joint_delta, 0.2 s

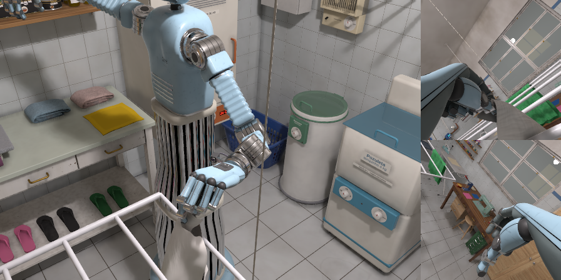R joints 87 84 -32 106 -77 85 -158, 442 -185 1647, 0 0 -100, 86 50 0, 69, tips 16 46 128, 24 132 128, 7 132 127, -11 133 122, -27 136 106. L joints -5 43 54 91 76 -41 -39, 425 670 1396, 61 24 -76, -74 -18 -65, 0, tips 18 -80 126, 19 -96 128, 7 -70 81, -10 -64 58, -22 -63 51. Torso joints 717. Camera 740 1179 1996, -49 -67 -56, -80 60 -1

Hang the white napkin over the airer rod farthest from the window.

R500500500498500500499501t500499500i500500500m500500500r499500500l500500500 L453474537526546487470500t499493497i501510497m501501496r500500500l501500500
